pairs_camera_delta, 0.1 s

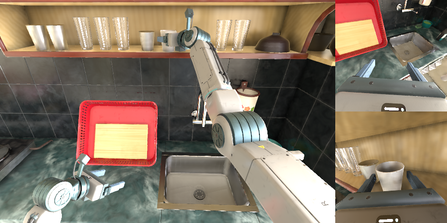R 7 -324 761, -46 -37 81, 89 -22 40, 88. L -209 248 634, 43 16 89, 85 26 -46, 92. Head 2 29. Camera 960, 0 -87 -49

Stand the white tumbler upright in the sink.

R: position x=-2 y=-1 z=+3 rotation rx=+0.0 ry=+0.0 rz=+0.1 | L: position x=+0 y=+0 z=+0 rotation rx=+0.0 ry=+0.0 rz=+0.1
